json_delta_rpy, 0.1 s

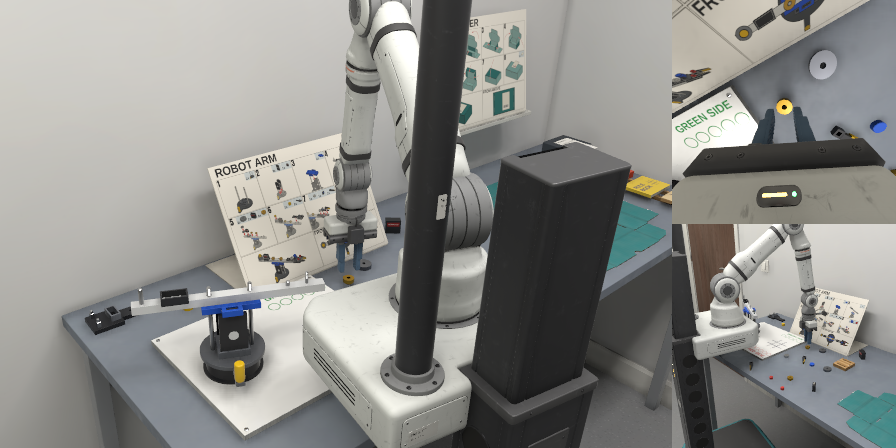R 464 -71 48, 0 1 -100, -18 -98 -1, 26. Base. Camera -669 625 827, 77 -45 -45, -49 -87 2

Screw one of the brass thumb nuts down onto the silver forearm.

{"arm": {"position": {"x": 0.2, "y": 0.0, "z": -5.3}, "grip": 0.37}}
